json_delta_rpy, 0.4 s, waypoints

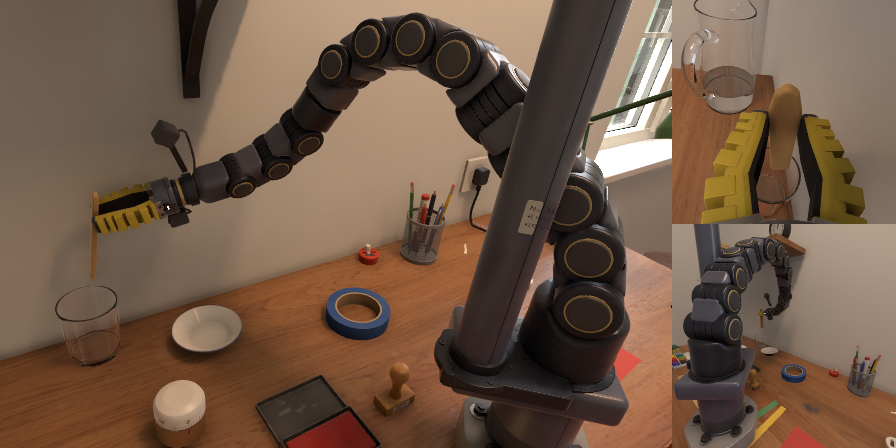R 38 578 235, -56 80 -22, 81 59 8, 17. Camera -453 214 556, 87 11 -49, 18 -98 10

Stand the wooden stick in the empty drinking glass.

{"arm": {"position": {"x": 2.6, "y": 0.3, "z": -54.3}, "rotation": {"roll": 2.4, "pitch": 4.3, "yaw": -2.0}, "grip": 0.15}}
